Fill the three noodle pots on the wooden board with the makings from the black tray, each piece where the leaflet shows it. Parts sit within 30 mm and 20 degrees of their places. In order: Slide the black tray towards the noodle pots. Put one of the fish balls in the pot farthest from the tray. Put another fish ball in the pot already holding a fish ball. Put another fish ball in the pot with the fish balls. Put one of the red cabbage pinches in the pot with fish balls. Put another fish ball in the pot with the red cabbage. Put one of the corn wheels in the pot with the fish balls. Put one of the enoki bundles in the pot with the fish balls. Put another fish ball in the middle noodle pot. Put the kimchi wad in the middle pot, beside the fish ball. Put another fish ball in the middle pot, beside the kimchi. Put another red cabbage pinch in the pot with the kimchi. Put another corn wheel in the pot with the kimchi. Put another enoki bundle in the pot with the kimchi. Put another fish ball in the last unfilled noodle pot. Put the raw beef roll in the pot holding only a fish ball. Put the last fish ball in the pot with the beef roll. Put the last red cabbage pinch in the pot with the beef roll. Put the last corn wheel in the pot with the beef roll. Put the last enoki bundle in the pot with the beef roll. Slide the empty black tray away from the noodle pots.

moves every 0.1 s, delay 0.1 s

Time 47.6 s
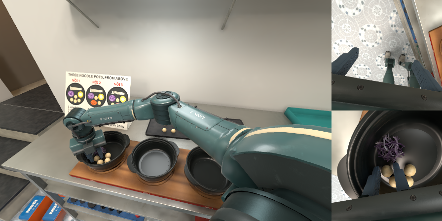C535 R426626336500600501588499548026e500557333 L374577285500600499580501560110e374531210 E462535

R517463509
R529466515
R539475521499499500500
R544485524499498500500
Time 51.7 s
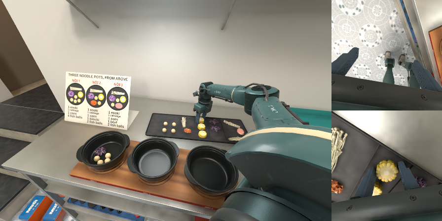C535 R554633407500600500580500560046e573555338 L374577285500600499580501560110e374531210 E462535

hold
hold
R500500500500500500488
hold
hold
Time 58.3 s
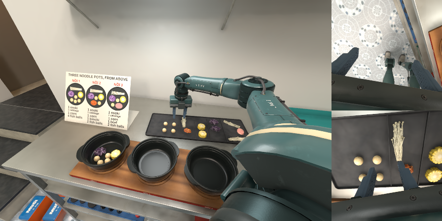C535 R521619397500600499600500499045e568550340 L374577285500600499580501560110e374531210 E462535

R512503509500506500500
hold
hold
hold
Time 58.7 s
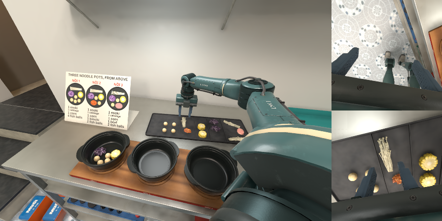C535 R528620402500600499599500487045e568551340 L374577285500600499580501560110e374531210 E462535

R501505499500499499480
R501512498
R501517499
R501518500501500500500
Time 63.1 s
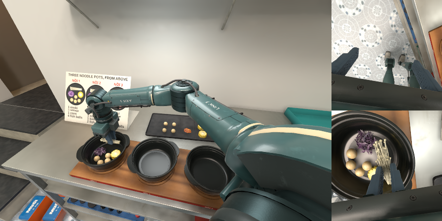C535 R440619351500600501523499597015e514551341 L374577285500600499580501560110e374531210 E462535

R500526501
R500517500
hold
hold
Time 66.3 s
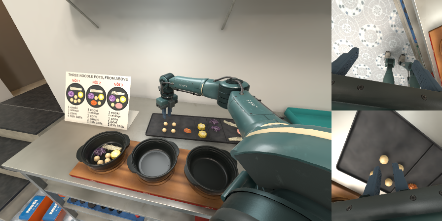C535 R502619399500600501579499561024e553552344 L374577285500600499580501560110e374531210 E462535

hold
R496511499499500500513
R493521498
R494526498e491508500
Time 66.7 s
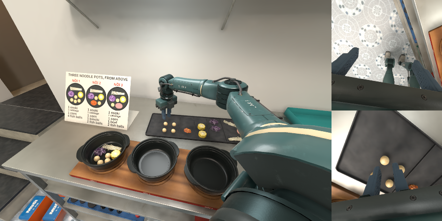C535 R501622398500600500579500561028e552553344 L374577285500600499580501560110e374531210 E462535

R497525500e494507499
R500521500
R500516500
R500509500
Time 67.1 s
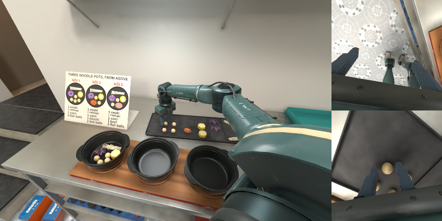C535 R500631398500600500579500561037e549556344 L374576285500600499580501560110e374531210 E462535

hold
hold
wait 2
R500499500500500501480
hold
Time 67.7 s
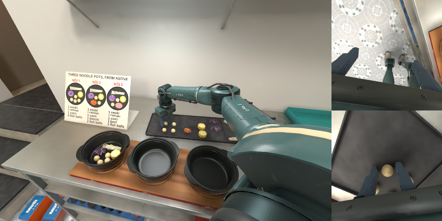C535 R500633398500600500579500561037e548557344 L374576285500600499580501560110e374531210 E462535

R500500500
hold
R500498500
R500485499
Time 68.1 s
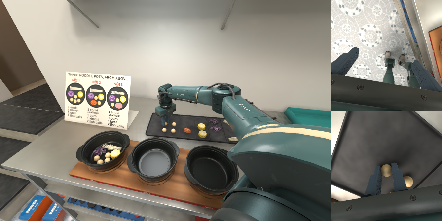C535 R500632398500600500579500561021e549557344 L374576285500600499580501560110e374531210 E462535

R500470496
R499461485500501500500
R498462474500502500500
R498468464499503500500
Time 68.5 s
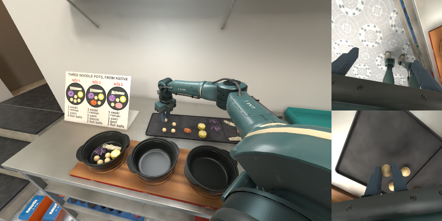C535 R500622395500600500580500560021e553552344 L374576285500600499580501560110e374531210 E462535

R498477456499503500500
R497484451499504500500
R497489449499504500500
R497493448498504500500
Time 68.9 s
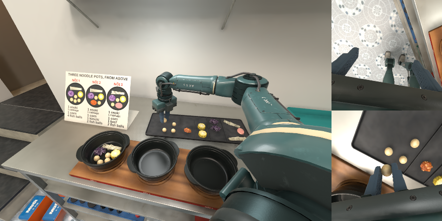C535 R498611378499600501582500557021e564548342 L374576285500600499580501560110e374531210 E462535

R497496448498504499500
R497498448499505499500
R496499448499505500500e505497498
R496499448499504500500
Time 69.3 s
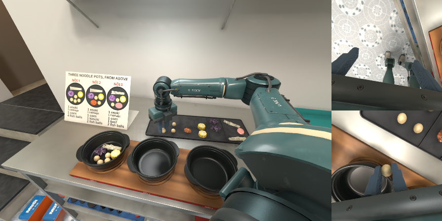C535 R497608356500600501586500551021e570547340 L374576285500600499580501560110e374531210 E462535

R497499448499504500500
R497499448499504500500
R497498449499503500500
R497499454499503500500
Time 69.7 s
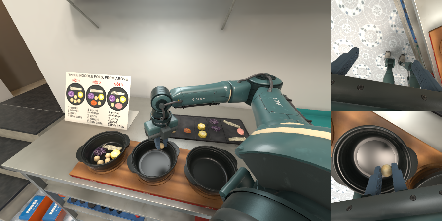C535 R495608334500600500589500546021e570547339 L374577285500600499580501560110e374531210 E462535

R497499463
R499500478
R500500492
hold
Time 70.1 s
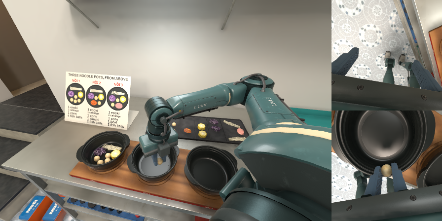C535 R494607319500600500590500544021e566548341 L374577285500600499580501560110e374531210 E462535

hold
R498516503500501500500
R497532505e496508501
R498539504e494513500
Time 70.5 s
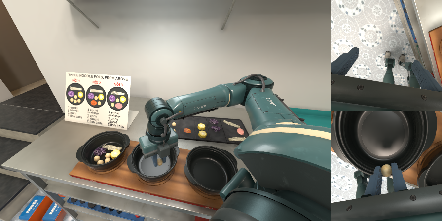C535 R494609319500600500590500543021e566549341 L374577285500600500580501560110e374531210 E462535

R499535502501500500500e496514500
R500529501e496511500
R500521500
R500511500
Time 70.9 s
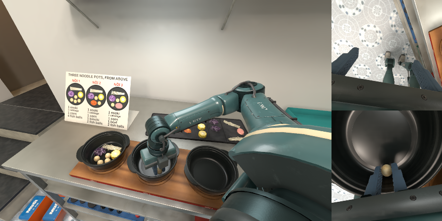C535 R493624320500600500590500543021e564554341 L374577285500600499580501560110e374531210 E462535

hold
hold
hold
R500502500500500500510
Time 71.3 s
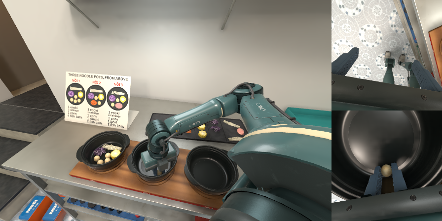C535 R493627320500600500590500543021e564555341 L374577285500600500580501560110e374531210 E462535

hold
R500500500
hold
R501490501
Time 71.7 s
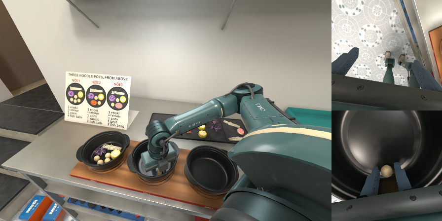C535 R493627320500600500590500543031e564555341 L374577285500600499580501560110e374531210 E462535

R501475502
R505464509500497500500
R510462519500491499500
R516468530500486499500
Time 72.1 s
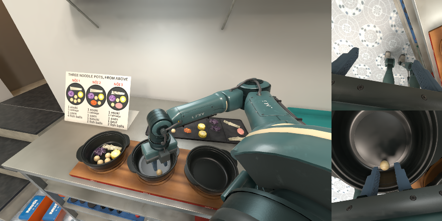C535 R495616323500600500589500546031e567551341 L374577285500600499580501560110e374531210 E462535

R521478538500483500500
R523488542500482500500
R523495542500481500500
R522499542500481500500
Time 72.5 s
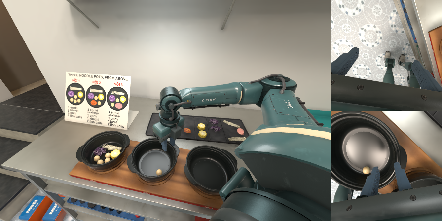C535 R504608339500600500575500566031e578547336 L374577285500600499580501560110e374531210 E462535

R522502540500481499500
R522504540501482499500
R521505540501482500500
R522505541501481500500e506497497
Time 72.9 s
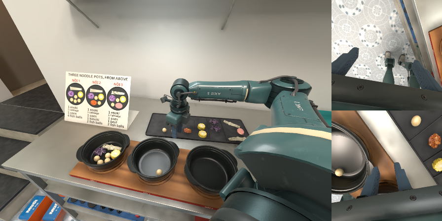C535 R513609356500600500554500584031e584547332 L374577285500600499580501560110e374531210 E462535

R522505541501481500500
R523507543501481500500
R524511544501481500500
R521516539501484500500
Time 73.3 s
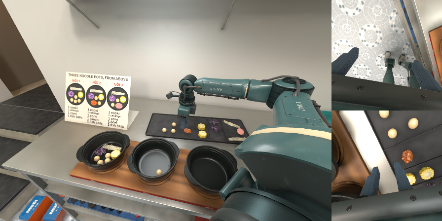C535 R523612374500600500529500596031e585547332 L374577285500600499580501560110e374531210 E462535

R515522528501488499500
R508520516501493499500
R503511506
hold
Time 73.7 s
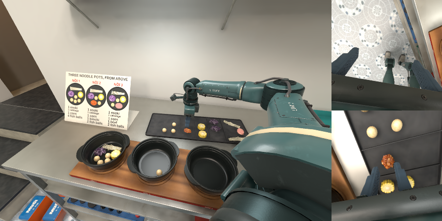C535 R529620384500600500515500599031e582549333 L374577285500600499580501560110e374531210 E462535

R500500500
hold
R501506500500499500515
R502516500
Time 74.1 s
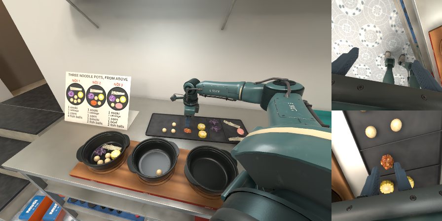C535 R529620385500600500515500599032e582549333 L374577285500600499580501560110e374531210 E462535

R503524500
R502525500
R501522500
R500517500
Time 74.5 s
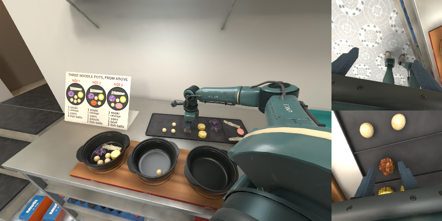C535 R530630384500600500514500599046e581551334 L374577285500600499580501560110e374531210 E462535

R500511500
R500505500
hold
hold
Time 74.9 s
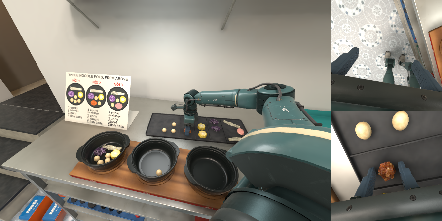C535 R530634384500600500514500599046e580552334 L374577285500600499580501560110e374531210 E462535

R500500500500499500479
hold
hold
hold
hold
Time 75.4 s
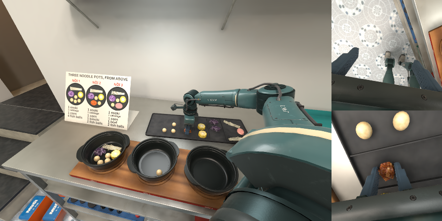C535 R530634384500600500513500599030e580552334 L374577285500600499580501560110e374531210 E462535

hold
R500497500
R499483498
R497467496
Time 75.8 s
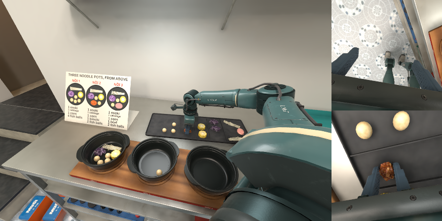C535 R530633384500600500513500599028e580552334 L374577285500600499580501560110e374531210 E462535

R490459487500501500500
R483460476
R476467467499502500500e505490498
R473475462e501491500
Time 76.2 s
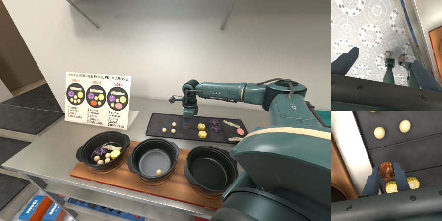C535 R526618379500600501514499599028e584549332 L374577285500600499580501560110e374531210 E462535

R470483458499502500500
R468488456
R468492456499502500500
R468495456
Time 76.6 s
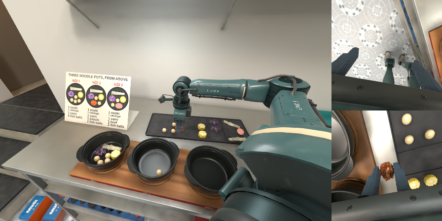C535 R513609362500600500516500599028e582546333 L374577285500600499580501560110e374531210 E462535

R468498456499502500500
R467500456
R468504456500502500500e471500513 Le500501500
R469510456e468502513
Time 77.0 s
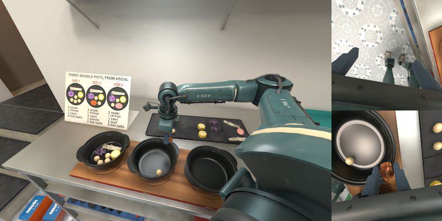C535 R500608343500600500519500598028e574547338 L374577285500600499580501560110e374531210 E462535

R471518461500502501500e465508511
R475526467e469511509
R484531477
R491532487
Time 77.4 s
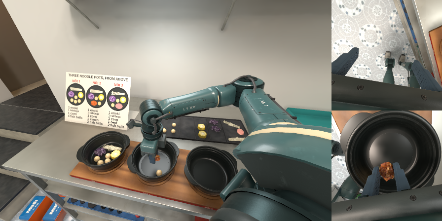C535 R487615327500600501522499598028e560550343 L374577285500600499580501560110e374531210 E462535

R496528495
R499521499
R500511500
hold
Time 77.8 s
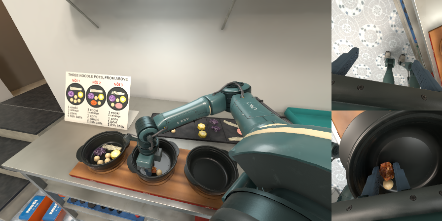C535 R485627323500600500522500598028e556555343 L374577285500600499580501560110e374531210 E462535

hold
R500500500
R500500500500500499510
R500500500500500499506
hold
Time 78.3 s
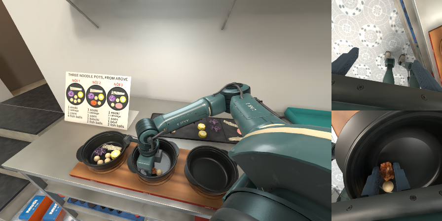C535 R485628323500600500522500598029e555555343 L374577285500600499580501560110e374531210 E462535

hold
R500498501
R501484502
R502469504
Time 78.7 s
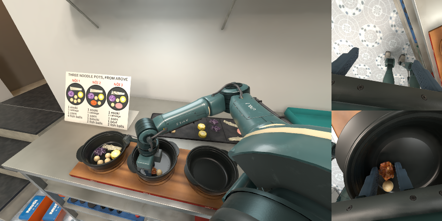C535 R485627323500600500522500598034e555555343 L374577285500600499580501560110e374531210 E462535

R505462514500497500500
R509464525500493500500
R513472537500491500500
R515482544500490500500
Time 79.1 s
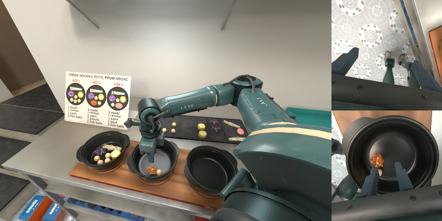C535 R488612331500600500515500599034e560549343 L374577285500600499580501560110e374531210 E462535

R517490548500489500500
R517495549500488500500e516494495
R517499549500487500500
R517502550501487500500
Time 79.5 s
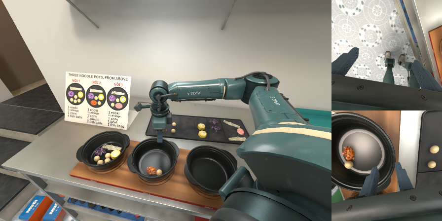C535 R495608351500600500499500600034e569546340 L374577285500600499580501560110e374531210 E462535

R518504550501487500500
R518504549501488500500
R517504549501488499500
R517505549501488499500
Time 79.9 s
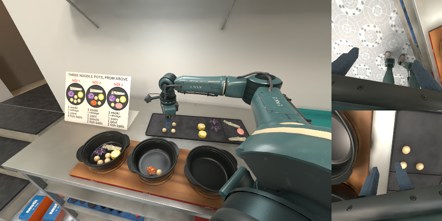C535 R503609372500600500480500598034e570547339 L374577285500600499580501560110e374531210 E462535

R517508549501489500500
R516512546501490500500
R512519535501492500500
R507522523501494500500
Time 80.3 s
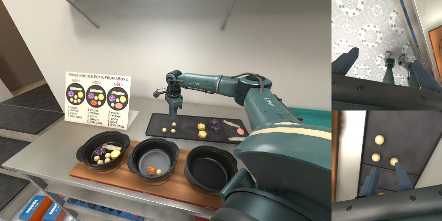C535 R510614392500600499466500594034e565548341 L374577285500600499580501560110e374531210 E462535

R503516512
hold
hold
hold
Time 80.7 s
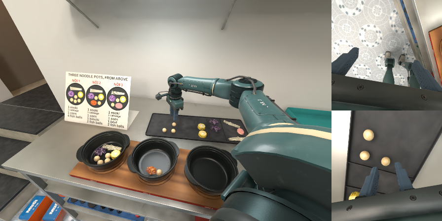C535 R511619397500600500462500592034e562551342 L374577285500600499580501560110e374531210 E462535

R502511498
R504521497500500499500
R503526498
R500524500e494505501
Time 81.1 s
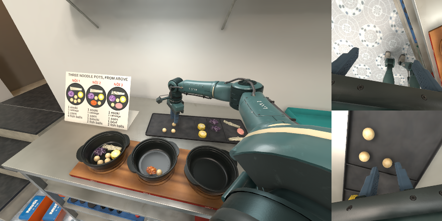C535 R512625396500600500462500593034e562552342 L374577285500600499580501560110e374531210 E462535

R500520500
R500515500
R500509500
hold
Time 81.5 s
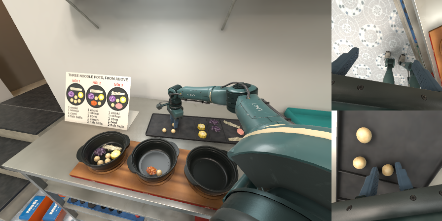C535 R512633396501600500462501592034e560555342 L374577285500600499580501560110e374531210 E462535

hold
R500500500500500500483
hold
hold
hold
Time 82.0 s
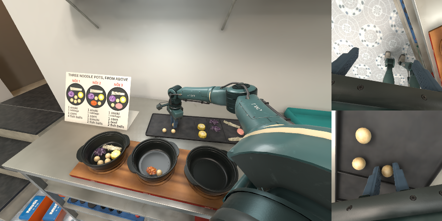C535 R512633396500600500462500592023e560555342 L374577285500600499580501560110e374531210 E462535

R500497500
R500483499
R500467497
R496460488500496500500
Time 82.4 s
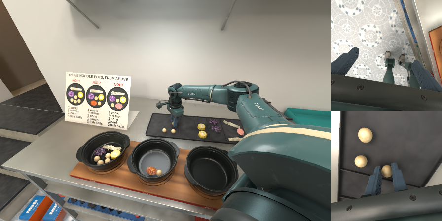C535 R512629395501600500462500593021e561554342 L374577285500600499580501560110e374531210 E462535

R492462477500491500500
R487470465500486500500
R485478457500483500500
R484485454499481499500
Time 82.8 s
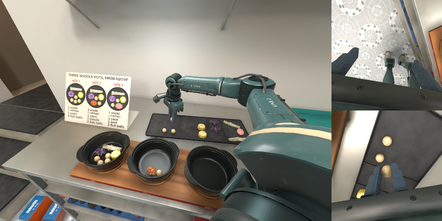C535 R508614384500600501448499586021e568548340 L374577285500600499580501560110e374531210 E462535

R483490455499481499500
R483493456499481500500
R484495456499482500500
R484496455499482500500
